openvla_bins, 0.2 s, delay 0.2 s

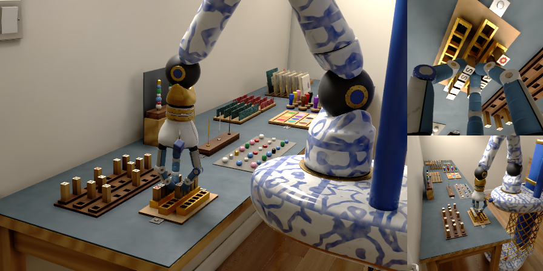R -63 105 1147, -8 95 29, -89 -20 41, 10, tips 0 -23 147, 7 4 146, -7 4 146. Base. Camera 482, 4 -96 -28

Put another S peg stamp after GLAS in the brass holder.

128 128 128 128 128 128 14 128 127 128 129 129 128 127 129 129 128 128 128
